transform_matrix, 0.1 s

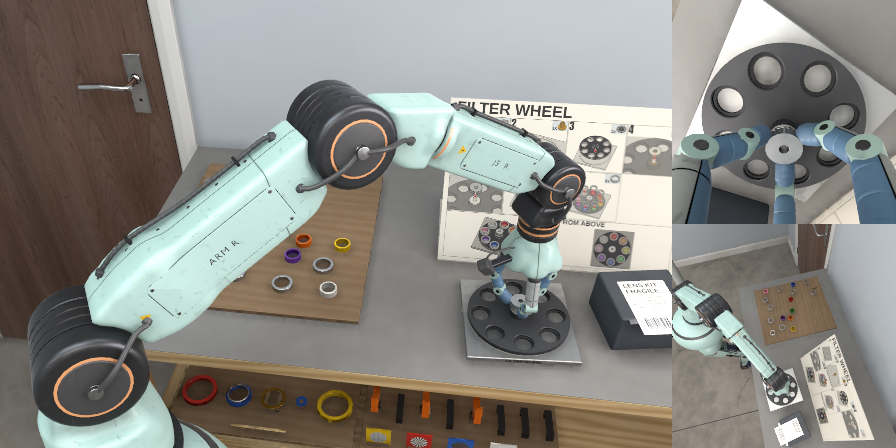R 279 -567 51, 0 0 -100, 100 -1 0, 26, tips 0 -21 146, 19 10 146, -18 11 145. Base. Camera -483 -313 829, 78 5 -63, 5 -100 -2
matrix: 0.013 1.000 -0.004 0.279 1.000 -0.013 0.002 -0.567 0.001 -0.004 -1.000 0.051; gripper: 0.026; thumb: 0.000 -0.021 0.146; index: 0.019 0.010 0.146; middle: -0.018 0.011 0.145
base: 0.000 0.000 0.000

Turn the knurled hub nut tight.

matrix: 0.444 0.896 -0.002 0.280 0.896 -0.444 0.004 -0.566 0.003 -0.004 -1.000 0.052; gripper: 0.011; thumb: 0.000 -0.010 0.141; index: 0.004 0.002 0.138; middle: -0.005 0.002 0.138
